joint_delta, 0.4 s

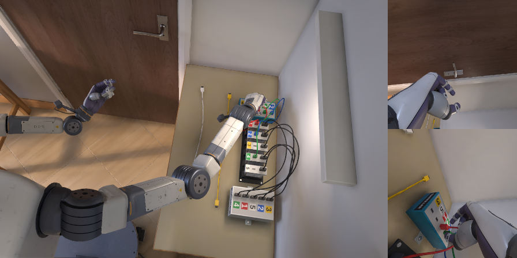R joints 36 46 -11 42 33 -29 -35, 630 -716 883, 12 -60 -79, 99 7 10, 12, tips 15 28 124, 15 66 125, 7 43 73, -10 41 63, -22 40 57. L joints 50 16 -95 80 -76 -50 -109, 580 -116 1010, 28 -83 47, -95 -18 26, 10, tips 15 -29 125, 16 -64 125, 6 -43 74, -10 -40 66, -22 -39 60. Torso joints 770. Base. Camera 3 -466 2000, 40 1 -91, 12 -99 4

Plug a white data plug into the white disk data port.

R451501521601432449587499t500501500i500498500m500500501r500500502l500499502 L500500500500500500500501t500500500i500501500m500500500r500500500l500499500 B500500500
